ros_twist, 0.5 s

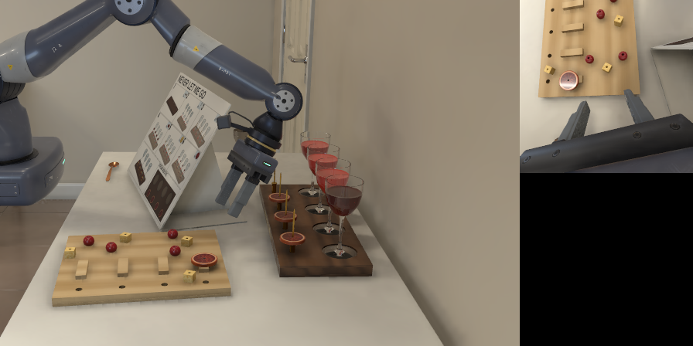R 547 -195 915, -47 -16 -87, -32 95 0, 58. Base. Camera 500 -1331 1348, 9 95 -31, 100 -8 3

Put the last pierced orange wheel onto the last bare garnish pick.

twist: {linear: {x: -0.035, y: -0.067, z: -0.011}, angular: {x: 0.00, y: 0.00, z: 1.08}}
gripper: {position: 0.058}
cmd_vel: {linear: {x: 0.000, y: 0.000}, angular: {z: 0.000}}
